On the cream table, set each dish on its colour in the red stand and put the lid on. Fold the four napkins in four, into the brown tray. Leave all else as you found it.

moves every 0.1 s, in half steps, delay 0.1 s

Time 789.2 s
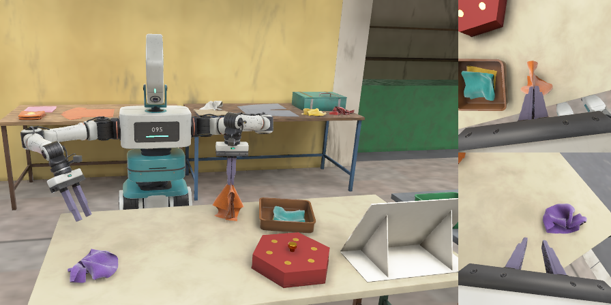C517 R374676593544587477461495408039e298624667 L508660649500600501400500490002e544610713

hold
hold
hold
hold
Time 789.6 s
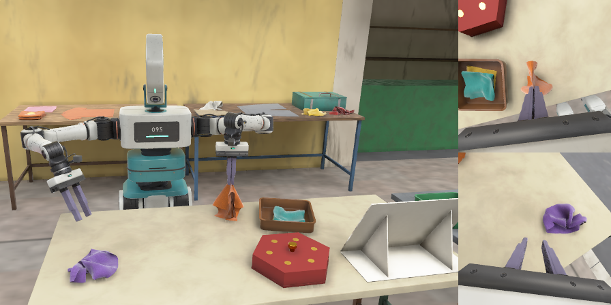C517 R374676593544587477461495408039e298624667 L508660649500600501400500490002e544610713

hold
hold
R503498503500500497500 L499492499497504500500
R508496506499500496500 L496482496494510500500
R514494512499500493500 L492470491492514500500
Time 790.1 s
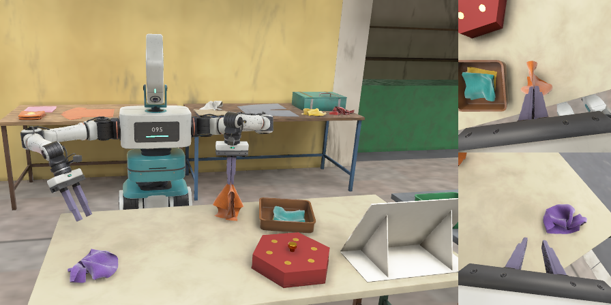C517 R375676593546586477461496408039e298624668 L507658649500600499400500494002e544610713

R518492519498498489500 L489460488487518498500
R520490522496498487500 L488452487485522498500e498480507
R522490521498498486500 L488448487483524499500e498480507
R523490522498498486500 L486446485484526501500e500484508
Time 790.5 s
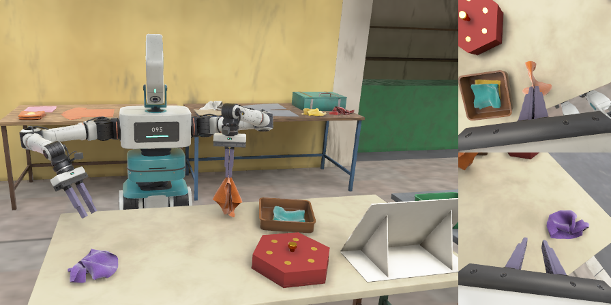C517 R379674598554581476462498408039e295625671 L505648646500599488400501510002e543606714

R523490522498498486500 L486448485486526499500
R525488521498500486500 L485454484485524498500
R526488519498500489500 L485460484486524497500
R529490519498498489500 L482472484490528495500
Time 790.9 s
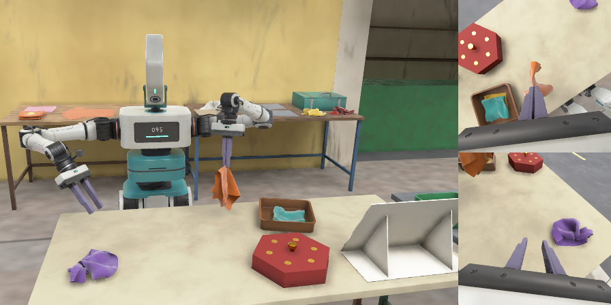C517 R385671602561575474462499407039e293626675 L502638643498597477404505528002e543603714

R532490517498498489500 L481484482493528495500
R533488515496500490500 L481494482495528494500
R533488515496500490500 L481496482496528493500
R535488517497500491500 L479498481496528493500
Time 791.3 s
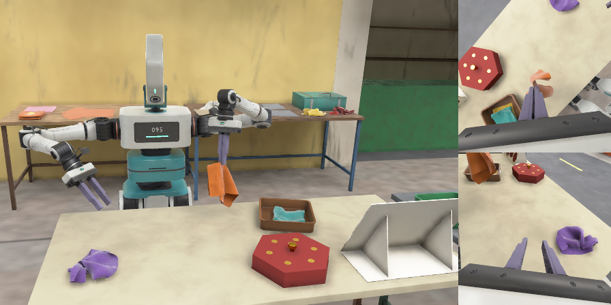C517 R392669606567569473463500407039e292626676 L497635639497596474413510548002e541602711

R533490515497500491500 L479498481496530493500
R533488515496500490500 L481498482495530494500
R533488515496500490500 L481498482493528493500
R533488515495500491500 L479498484495528491500e489494485
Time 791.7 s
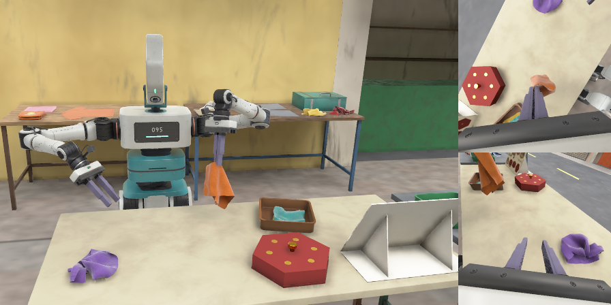C517 R399666609572564471463500407039e292627675 L493635635496596471426517566002e539602707

R535488514497500491500 L478498482496528493500e489494485
R533488515497500491500 L481496482496528493500e489496485
R535490517496500490500 L481498482496530493500e491498487
R535490517496500490500 L479498484496530493500e489498485
